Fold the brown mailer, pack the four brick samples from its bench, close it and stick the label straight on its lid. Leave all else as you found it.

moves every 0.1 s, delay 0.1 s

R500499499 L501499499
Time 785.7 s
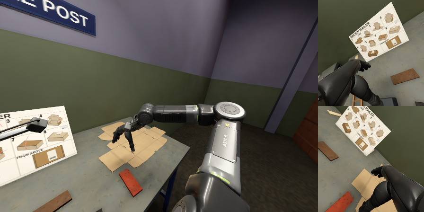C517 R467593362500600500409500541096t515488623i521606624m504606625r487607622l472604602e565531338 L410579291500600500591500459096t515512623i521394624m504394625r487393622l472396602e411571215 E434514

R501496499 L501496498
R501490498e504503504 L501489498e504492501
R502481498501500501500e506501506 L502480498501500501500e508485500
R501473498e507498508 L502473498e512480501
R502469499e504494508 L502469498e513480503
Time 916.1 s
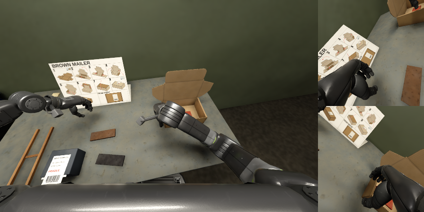C554 R499623319500600500474500597063t515508625i521585626m504586625r487585622l473588609e566618279 L399623329500600500453499412029t515475624i521431626m504431625r488431622l473428610e358552240 E500552

B489563473
B489565472
B489566471
B489565472
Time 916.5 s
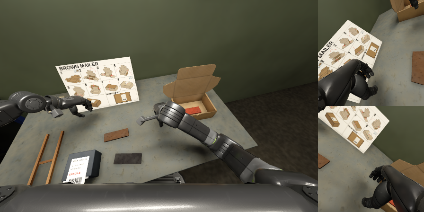C554 R499623319500600500474500597063t515508625i521585626m504586625r487585622l473588609e566618278 L399623329500600500453499412029t515475624i521431626m504431625r488431622l473428610e358552240 E500552

B489564472
B489565472
B489564472
B489561474
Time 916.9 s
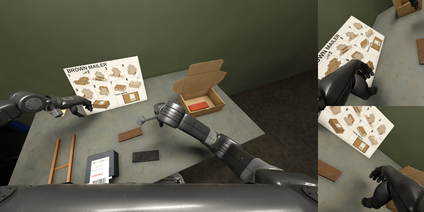C554 R499623319500600500474500597063t515508625i521585626m504586625r487585622l473588609e567618279 L399623329500600500453500412029t515475624i521431626m504431625r488431622l473428610e358552240 E500552

B490558475
B490555477
L503498501500500500500 B491553477
B491548479
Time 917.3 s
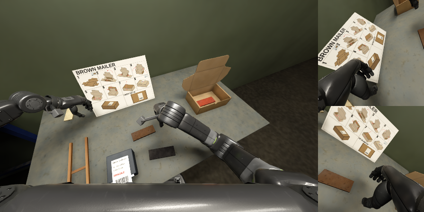C554 R499623319500600500474500597063t515508625i521585626m504586625r487585622l473588609e570618280 L399623329500600500453500412029t515475624i521431626m504431625r488431622l473428610e362552239 E500552

B492544481
B493538484
B494534486
B495528488
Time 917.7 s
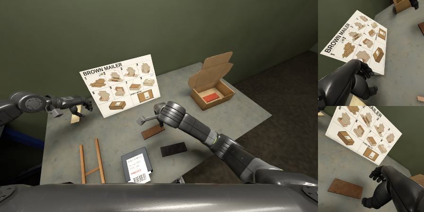C554 R499623319501600500474500597063t515508625i521585626m504586625r487585622l473588609e569618279 L400623329500600500453500412029t515475624i521431626m504431625r488431622l473428610e361552240 E500552

B496524490
B496518492
B497512494
B499506497
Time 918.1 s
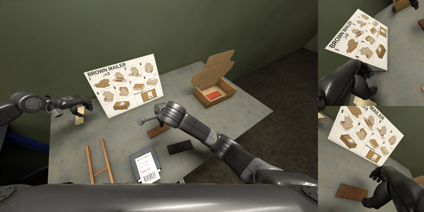C554 R499623319501600500474501597063t515508625i521585626m504586625r487585622l473588609e570618279 L400623329500600500453500412029t515475624i521431626m504431625r488431622l473428610e362552239 E500552

hold
hold
hold
hold
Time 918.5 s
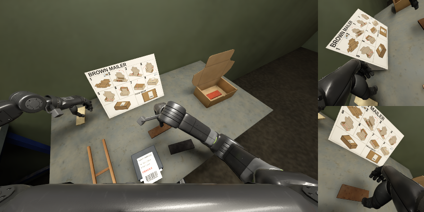C554 R499623319500600499474501597063t515508625i521585626m504586625r487585622l473588609e570618279 L399623329500600500453500412029t515475624i521431626m504431625r488431622l473428610e361552239 E500552

hold
hold
hold
hold
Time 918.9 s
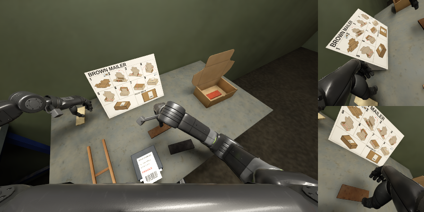C554 R499623319501600500474501597063t515508625i521585626m504586625r487585622l473588609e570618280 L399623329500600500453500412029t515475624i521431626m504431625r488431622l473428610e361552239 E500552

R502505498500493500500 L487502502500508500500t500504500i500497499m500496500r500496500l500497500
R503511495500485500500 L473504504500516500500t500509500i500491499m500491500r500490500l500491500
R504516494500480501500 L463506506500521500500t500514500i500486499m500486500r500487500l500488500
R504515494500481501500 L464505506500521500500t500513500i500487500m500488500r500487500l500490500
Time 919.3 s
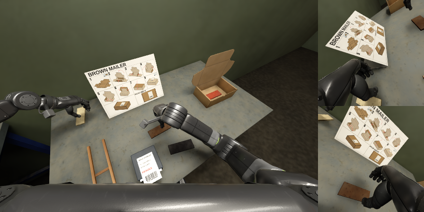C554 R499627317501600500459500591063t515508625i521585626m504586625r487585622l473588609e576618278 L391624330500600499439500421046t515483624i521422625m504422625r488422622l473420610e362554240 E500552

R504510496500487501500 L464505506500522500500r500492500
L464505506500522501500l500496500
L463506505500522501500
L463506505500521501500
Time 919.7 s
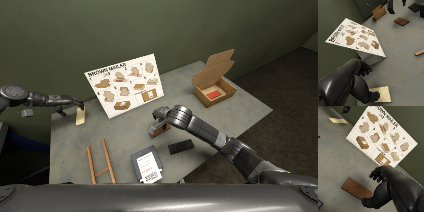C554 R500629316500600500449500586063t515508625i521585626m504586625r487585622l473588609e580617276 L376627333500600500419500441062t514492624i521415625m504415625r488414622l473412610e363562247 E500552

L463505505500521500500l500499500
L466505505500520500500l499498499
L479503503500514501500
hold
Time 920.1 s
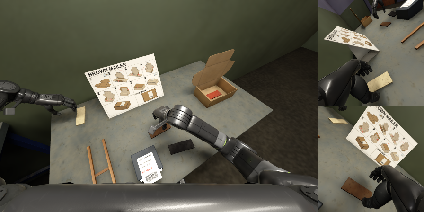C554 R500629316500600500449500586063t515508625i521585626m504586625r487585622l473588609e580617275 L364629334501600500407501463062t514492624i521415625m504415625r488414622l473413610e368571259 E500552

L499499500
hold
Ll500497499
R501506500 L502505500500500500500
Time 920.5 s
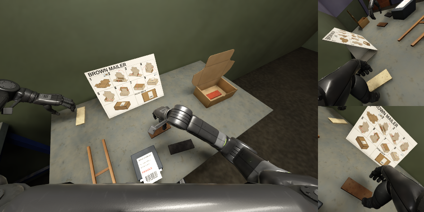C554 R500629316500600500449500586063t515508625i521585626m504586625r487585622l473588609e580617275 L363629334500600500407500464062t514492624i521415625m504415625r488414622l473413610e368571260 E500552

R501517501 L505517502
R502528502 L508527503500501500500l499497499
R502532502 L508531503500502500500
R502532502 L510531504
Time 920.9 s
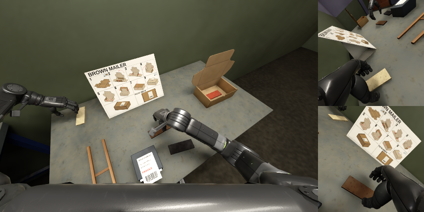C554 R500638317500600500449500586063t515508625i521585626m504586625r487585622l473588609e582619271 L365638335500600500406500466062t514492624i521415625m504415625r488414622l473413610e370575262 E500552

R501532500 L514531505
R501528500 L513527504
R501522499 L508522502
R501514500 L503514500e504504505
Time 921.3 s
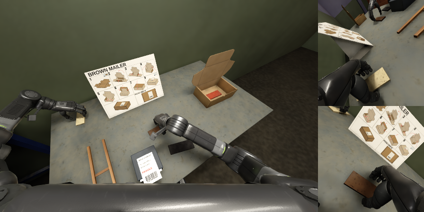C554 R501649317500600500449500586063t515508625i521585626m504586625r487585622l473588609e584621266 L369649337500600500406500466062t514492624i521415625m504415625r488414622l473413610e373580264 E500552

R500508500 L501507500e502501504
R500503500 L501502500
hold
hold
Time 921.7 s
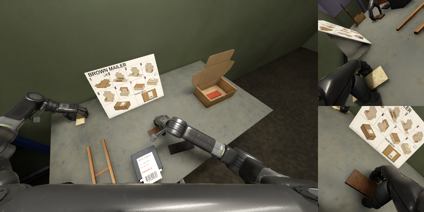C554 R500651317500600500449500586063t515508625i521585626m504586625r487585622l473588609e584621265 L369652337500600500406500466062t514492624i521415625m504415625r488414622l473413610e373581265 E500552

hold
Rt500505500i500495500m500494500r500494500l500493500 Lt501493500i500506500m500505500r500505500l500502499
Rt500510500i500489500m500489500r500489500l500488500 Lt501488500i500512500m500511500r500511500l500508499
Rt500511500i500489500m500488500r500489500l500494500 Lt501494500i500503500m500501500r500506500l500506499
Rt500507499i499496499m500498499r500496500l500497500 Lt501479497i500510499m500504499r500504500l499504500
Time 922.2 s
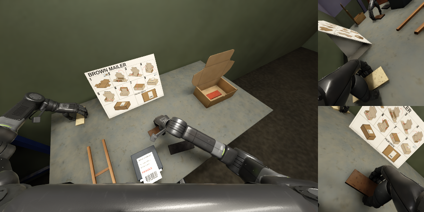C554 R500651317500600500449500586048t515515625i521577626m504577625r487576622l473578609e584621265 L369651337500600500406500466048t515485624i521422625m504422625r488422622l473420609e373581265 E500552

Rt502525495i499488498m500496499r501496499l500498500 Lt503462489i499519496m500509498r500503500l499504500
Rt504541486i499480495m500491497r501494499 Lt504457484i499524494m500513497r500507499
R501497500t504544484i499477494m500488497 L501497500i499525494r500508498
R501492500i499474494m500486497r500493499l500498500 L501491500t503459484i500527493m500515497l500503500
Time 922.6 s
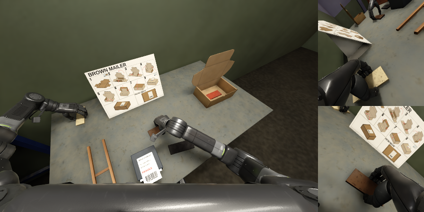C554 R500651317500600500449500586044t516519624i521577625m504577625r487576622l473576609e584621265 L369651337500600500406500466044t516480624i520421625m504421625r487422622l472423609e373581265 E500552

R501481501t502539486i500475494l500496500 L496480498t502462486i500526494m501514497r501507499
R500467500t501535488i500478495m501488497e497494516 L489467496t500466489i500522496m501512498
R500455500t500529492i500482497m501491498r501495499 L484455494t500472492i500519497m501511498r500503500
R501446499t499524494i500485497m501492498 L485446494t499476494i500516498m500510498r500502500
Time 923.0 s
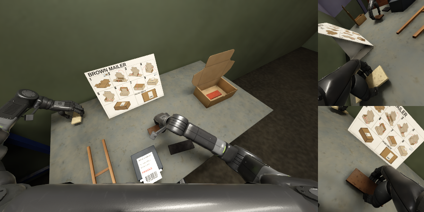C554 R500641317500600500449500586044t516518624i520577625m504577625r487576622l473573609e583619270 L366641336500600500406500466044t516480624i521421625m504421626r488426621l472426609e370576263 E500552

R501454499t498519496i500487498m500494499r501496499 L489453495t499480495i500514498m500509497
R501473499t498517497i500489499r500497499 L495472497t499483496i500512498m500508498r500501500
Rt498516497 Lt499484497m500507498
Ri500490499 Lt499482496i500513498
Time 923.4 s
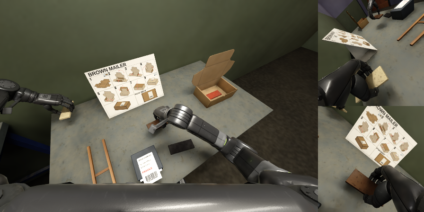C554 R500629317500600500449500586045t515516624i521576626m504576625r487576621l473573609e581617276 L363629335500600500406500466045t515482624i521422625m504422626r488426621l472426609e368571261 E500552

Rt500519496i500490498 L501498500t500477495i500515498m500508498
R501499500t500522496i500489498 L503497499t501473493i500516497m500509497
Rt500523495i500488497m501494498 L516494496t502472492i500517497r500502500
Rt500524495i500487498m501493499 L530491493t502473493
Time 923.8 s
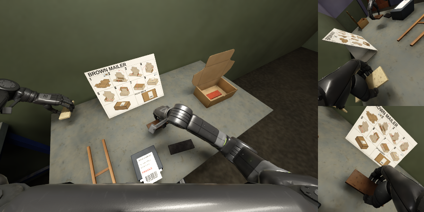C554 R500629317500600500449500586045t515517624i521576625m504576625r487576621l473573609e581617275 L364629334500600500406500466044t514482624i521422625m504422625r488426621l472426609e368571259 E500552

Rm500493498 L541488491
Rt501526494i500486498 L543487490e491484480
L543487490
Rt501525494i500487497 L540488491t502474494i499516498
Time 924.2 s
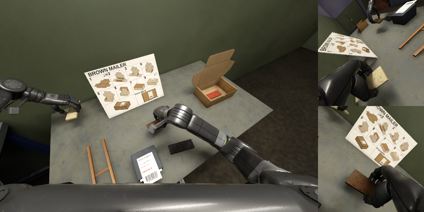C554 R500629317500600500449500586044t514517624i521576626m504576625r487576621l473573609e580617276 L380624331500600500406500466044t514482624i521422625m504422625r488426621l472426609e364565251 E500552

L527492494
Lt502475494i500515497
hold
Lt502477495m501508498r500501500
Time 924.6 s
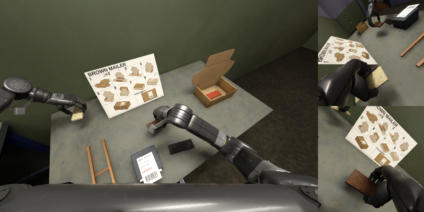C554 R500629317500600500449500586044t515517624i521576625m504577625r487576621l473573609e580617276 L386623329500600500406500466044t515482624i521422625m504422625r488426621l472426609e363563249 E500552

Li499514498
B500499501
Lt502476494 B500494503
B499487505
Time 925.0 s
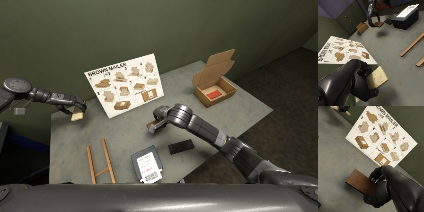C554 R501629317500600500449500586044t515517624i521576625m504577625r487576621l473573609e581617276 L387623329500600500406500466045t515482624i521422625m504422625r487426621l472426609e364563249 E500552

B498480508
Lt501475493i500516497m500509497 B498473511
Lt501474493r500502500 B498467514
Li500517497 B497460517
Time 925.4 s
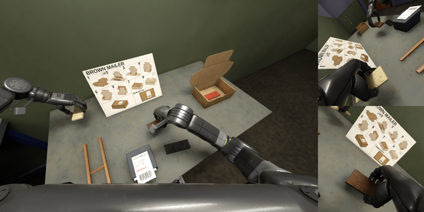C554 R501629317500600500449500586044t515517624i521576625m504577625r487576621l473573609e580617275 L387623329500600500406500466044t515481624i521422625m504422625r487426621l472426609e363563250 E500552

B496454520
B496449522
B497445524
B497440525
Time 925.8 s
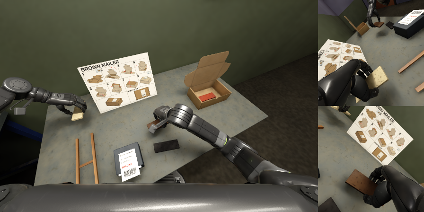C554 R501629317500600500449500586044t515517624i521576625m504577625r487576621l473573609e581617276 L387623330500600500406500466044t515481624i521422625m504422625r487426622l472426609e364563249 E500552

B496436527
B496433529
B496430530
B496426532
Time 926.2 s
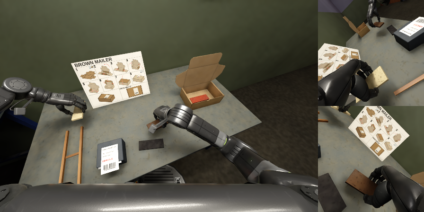C554 R501629317500600500449500586044t515517624i521576625m504577625r487576621l473573609e578617275 L387623329500600500406500466044t515481624i521422625m504422625r487426622l472426609e360563251 E500552

Lt501475494i499516497 B495424532
B495424533
B496424532
R500499500 B496424533
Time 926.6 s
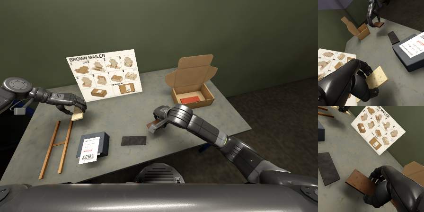C554 R500629317500600500449500586044t515517624i521576625m504577625r487576621l473573609e580617276 L386622330500600500406500466044t515482624i520422625m504422625r487426622l472426609e363563249 E500552

L500499501 B496425532
B496427532
B496429530
B496430530
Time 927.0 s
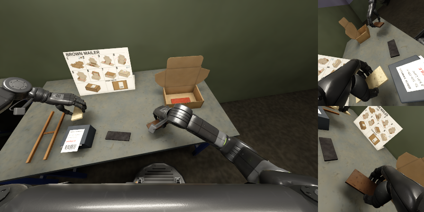C554 R500629317500600500449500586044t515517624i521576625m504577625r487576621l473573609e580617276 L386623329500600500406500466044t515482624i520422625m504422625r487426622l472426609e364563249 E500552

B496435528
B496438527
B496443524
B496447522
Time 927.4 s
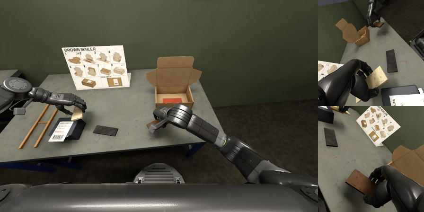C554 R500629317500600500449500586044t515517624i521576625m504577625r487576621l473573609e579617276 L386622329500600500406500466044t515482624i520422625m504422625r487426622l472426609e363563249 E500552

B497453520
B497459518
B498465515
B498472512
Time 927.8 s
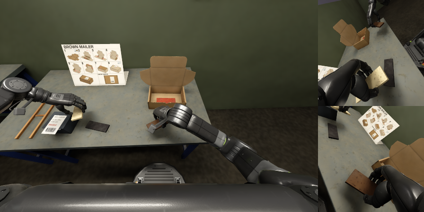C554 R500629317500600500449500586044t515517624i521576625m504577625r487576621l473573609e579617276 L386622329500600500406500466044t515482624i520422625m504422625r487426622l472426609e363563249 E500552

B498478509
B498485507
B499492504
hold
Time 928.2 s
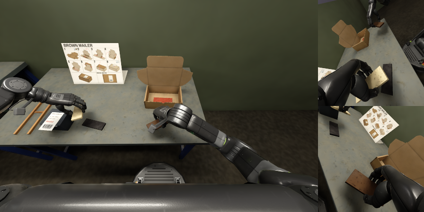C554 R500629317500600500449500586044t515517624i521576625m504577625r487576621l473573609e579617276 L386622329500600500406500466044t515482624i520422625m504422625r487426622l472426609e363563249 E500552

hold
Lt500476494i500515497
hold
hold
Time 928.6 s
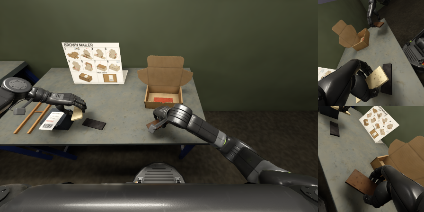C554 R500629317500600500449500586044t515517624i521576625m504577625r487576621l473573609e581617276 L386623329500600500406500466044t515482624i521422625m504422625r487426622l472426609e364563249 E500552

R502492520500506500500
R502485541500512500500
R503482555500517500500t502526494i499486497m501492498
R506484556500518500500
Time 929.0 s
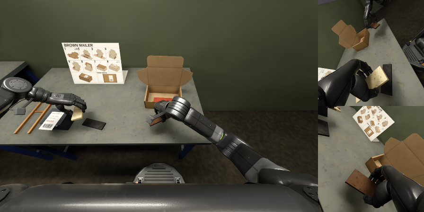C554 R501625330500600499461501592044t515517624i521576625m504577625r487576621l473573609e575614282 L386623329500600500406500466044t515482624i521422625m504422625r487426622l472426609e363563249 E500552

R509487556501518500500
R511488556501519500500
R511493555501518500500e489479525 Lt501475493m500509497
R510498556501518500500e492475526
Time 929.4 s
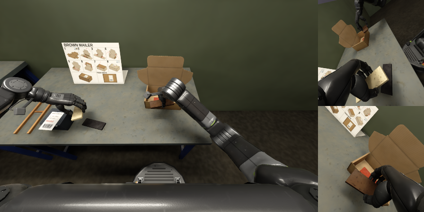C554 R504621351500600499484501599044t515517624i521576625m505576625r487576621l473573609e569608291 L386623329500600500406500466044t515482624i521422625m504422625r487426622l472426609e364563249 E500552

R509505557501517500500e489477523
R507513553501516500500 Lt501473493i500516497m500510497
R505528538501511500500
R503543521
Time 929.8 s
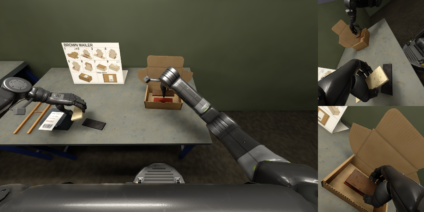C554 R507626371500600499505501600044t515517624i521576625m505576625r487576621l473573609e564602297 L386623329500600500406500466044t515482624i521423625m504422625r487426622l472426609e364563249 E500552

R502549508
R502546503
R501535501
R501525499
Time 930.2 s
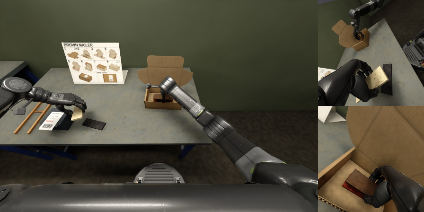C554 R507644374500600499506501600044t515517624i521576625m505576625r487576621l473573609e562606294 L386623329500600500406500466044t515482624i521423625m504422625r487426622l472426609e364563249 E500552

R500513499
R500507499
R500502499
hold
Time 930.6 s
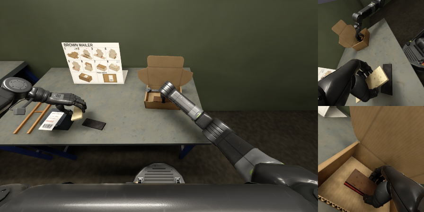C554 R507648374500600500505500600044t515517624i521576625m505576625r487576621l473573609e561608293 L386623329500600500406500466044t515482624i521423625m504422625r487426622l472426609e364563249 E500552

R501500498
hold
R501500499
R501501499t500513498i500493499m500496499r500498500 L512498503
Rt499500500i500499500m500499500r500499500 L531497509
R501497499t500499500i500501500m500501500r500501500l500501500 L549497515500499500500
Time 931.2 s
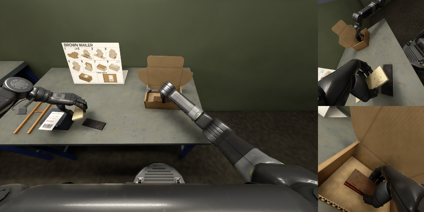C554 R507648374500600500505500600046t515516624i521577625m504577625r487576622l473573609e562608293 L391623331500600500406500466044t515482624i521423625m504422625r487426622l472426609e364565250 E500552

R501492499t500499500i500502500m500502500r500502500l500502500 L556497517500498500500t501474494
R501480498t500499500i500502500m500503500r500503500l500503500e503494506 L557498516500495500500
R501464497t500498500i500503500m500503500r500503500l500504500e505490509 L556498515501491500500
R501454496t500492500i500507500m500507500r500508500l500512500e504487511 L556497515501488500500
